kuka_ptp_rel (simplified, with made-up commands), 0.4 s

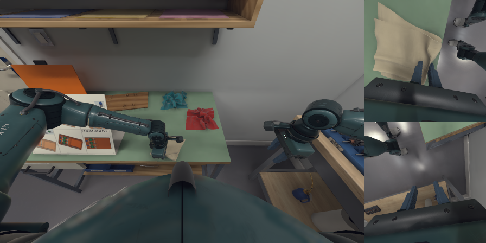R joints 73 85 -86 127 81 -81 -42, 326 -350 152, -1 1 -100, 100 -10 -1, 41. L joints 82 26 -118 103 69 -62 -12, 394 95 16, 6 1 -100, -99 13 -6, 15. Torso joints 470. Base. Head 0 48. Camera 108 0 576, 67 0 -74, 0 -100 0

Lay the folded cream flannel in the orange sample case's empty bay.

R: PTP_REL {A1 0.00, A2 -0.06, A3 0.00, A4 -0.06, A5 0.01, A6 -0.02, A7 0.00}
L: PTP_REL {A1 -0.02, A2 -0.05, A3 0.27, A4 -0.63, A5 1.15, A6 -0.07, A7 -1.02}
L: GRIP(4.1)
